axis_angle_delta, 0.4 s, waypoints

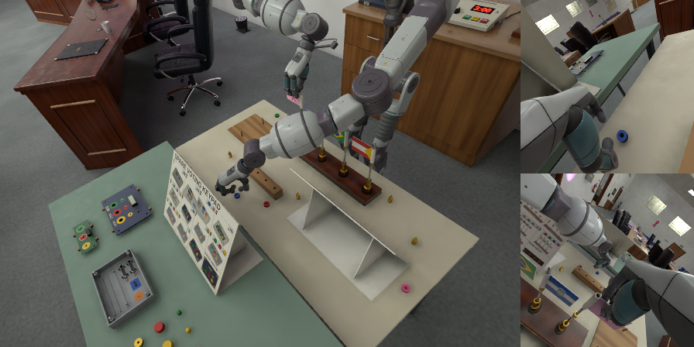R 483 -43 309, 7 -6 -100, 99 12 6, 0, tips 21 49 153, 33 67 154, 9 65 155. L 895 22 51, 1 -1 -100, -88 48 -1, 20, tips 24 -30 133, 25 -87 135, 9 -54 93. Base. Camera 1160 815 1017, -31 -61 -73, -80 58 -14

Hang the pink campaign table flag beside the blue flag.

right position: 0.0 0.0 -4.9; rotation: 0.40 -0.83 0.39 0.2; thumb: -0.1 1.0 -0.3; index: -0.1 -0.4 -0.1; middle: -0.1 -0.6 -0.3
left position: 0.0 0.0 0.0; rotation: 0.26 0.28 -0.93 0.2; gripper: 2.0; thumb: 0.0 0.1 0.0; index: 0.0 0.1 0.0; middle: 0.0 0.0 0.0
base: 0.0 0.0 0.0
